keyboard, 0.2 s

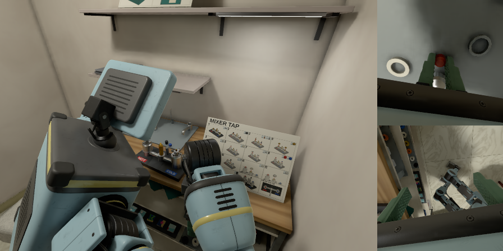R 33 470 313, 0 100 0, -30 0 -95, 110. L -280 662 1114, 0 100 0, 49 0 87, 18. Base. Camera 687, 1 51 86, 100 -1 0

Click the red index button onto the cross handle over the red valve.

L> r11 x10
